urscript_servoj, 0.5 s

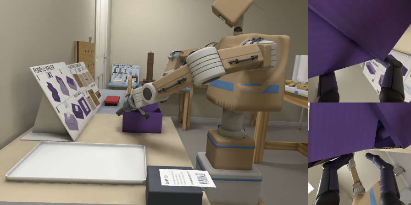R joints 83 51 -121 124 16 0 -81, 364 -43 138, 28 93 -22, -60 -1 -80, 30, tips 0 -24 146, 0 23 147. L joints 85 41 -114 89 6 20 27, 506 73 105, 30 -89 -34, 66 45 -61, 60, tips 0 38 146, 0 -39 146. Torso joints 441. Base. Camera 446 1195 346, -5 -98 -19, -100 4 6
servoj([1.4549, 0.8967, -2.1099, 2.1616, 0.2752, -0.0009, -1.4159]) # right
rq_move(194) # right
set_thumb([0.000, -0.024, 0.146]) # right
set_index([0.000, 0.023, 0.147]) # right
servoj([1.4802, 0.7101, -1.9914, 1.5584, 0.1032, 0.3455, 0.4666]) # left
rq_move(133) # left
set_thumb([0.000, 0.038, 0.146]) # left
set_index([0.000, -0.039, 0.146]) # left
set_torso([0.441])
set_base([0.000, 0.000, 0.0000])

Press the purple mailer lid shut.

servoj([1.3760, 0.8794, -2.1257, 2.1162, 0.2931, 0.0398, -1.4281]) # right
rq_move(187) # right
set_thumb([0.000, -0.028, 0.147]) # right
servoj([1.5089, 0.7048, -2.0401, 1.5953, 0.1012, 0.2852, 0.2934]) # left
rq_move(137) # left
set_index([0.000, -0.036, 0.146]) # left
